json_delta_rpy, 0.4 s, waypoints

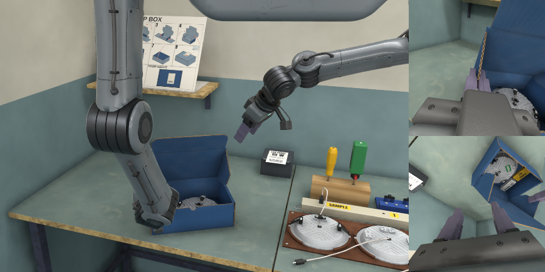R 397 -40 290, 44 31 -84, -72 69 -12, 58. L 369 248 148, 99 7 -11, 7 -100 -2, 6. Base. Camera -646 167 687, 93 -7 -36, -8 -100 1

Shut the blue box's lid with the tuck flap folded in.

{"right": {"position": {"x": 14.7, "y": 63.6, "z": 27.1}, "rotation": {"roll": -6.5, "pitch": 10.2, "yaw": 27.5}}, "left": {"position": {"x": 0.2, "y": 0.2, "z": -0.2}, "grip": 0.00}, "base": {"forward": 0.2, "left": 0.0, "turn_left": 0.0}}
